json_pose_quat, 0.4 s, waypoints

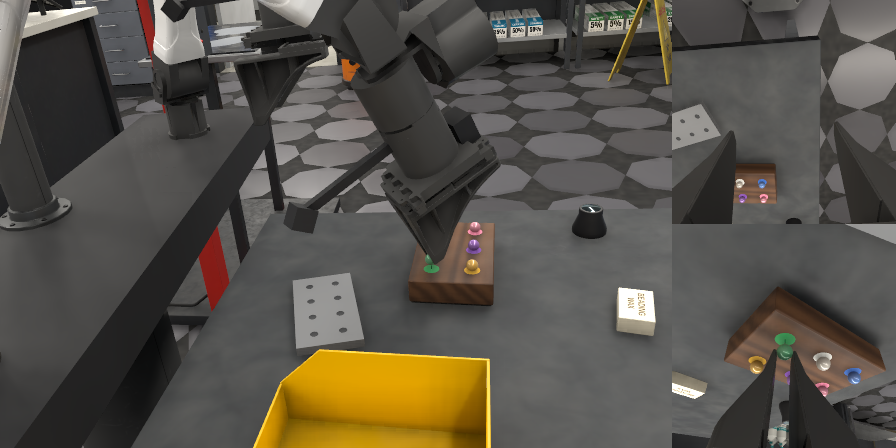R 456 -111 50, 38 20 -90, -43 90 2, 11. L 269 44 167, 6 -4 -100, 5 100 -3, 75. Camera 453 -651 363, -15 88 -45, 99 11 -10
{"right": {"position": [0.456, -0.111, 0.050], "rotation": [0.215, -0.211, 0.952, 0.058], "gripper": 0.011}, "left": {"position": [0.269, 0.044, 0.167], "rotation": [0.033, 0.024, 0.999, -0.018], "gripper": 0.075}}

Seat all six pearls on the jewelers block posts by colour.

{"right": {"position": [0.457, -0.110, 0.044], "gripper": 0.009}}
